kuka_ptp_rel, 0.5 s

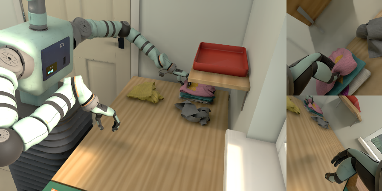R joints 58 63 -59 144 69 -99 101, 380 -128 152, 0 0 -100, 94 35 0, 30, tips 13 18 104, 18 61 105, 3 61 105. L joints 44 78 -64 81 4 -13 96, 592 473 57, 37 0 -93, -93 -1 -37, 6, tips 13 -33 103, 17 -51 105, 3 -52 104. Torso joints 227. Base. Camera 707 -765 723, -25 82 -52, 95 30 2

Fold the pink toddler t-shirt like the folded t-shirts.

L: PTP_REL {A1 6.71, A2 2.51, A3 -6.19, A4 0.80, A5 5.49, A6 0.33, A7 -1.84}
L: GRIP(0.0)
L: SET_middle({middle_x -0.1, middle_y 1.5, middle_z 0.0})
